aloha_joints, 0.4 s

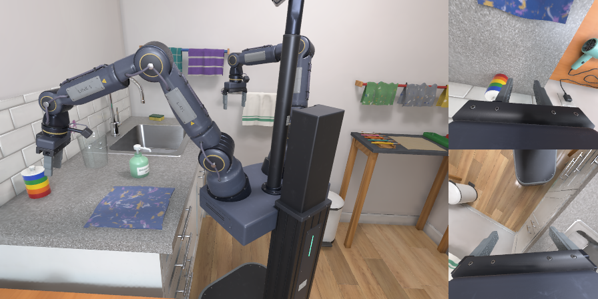R joints -28 15 -12 92 -16 80 20, 428 -169 1155, 0 0 -100, 0 100 0, 110. L joints 43 15 -13 81 -10 53 7, 331 652 1066, 14 22 -97, -86 51 0, 44. Torso joints 563. Base. Camera -564 657 1451, 73 -56 -39, -60 -80 3
[0.754, 0.267, -0.224, 1.409, -0.180, 0.922, 0.120, 0.40, -0.484, 0.265, -0.207, 1.599, -0.288, 1.392, 0.348, 1.00, 0.563, 0.000, 0.000, 0.000]

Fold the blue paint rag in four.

[0.840, 0.187, -0.201, 1.530, -0.132, 0.907, -0.217, 0.40, -0.483, 0.266, -0.207, 1.598, -0.287, 1.391, 0.347, 1.00, 0.563, 0.000, 0.000, 0.000]
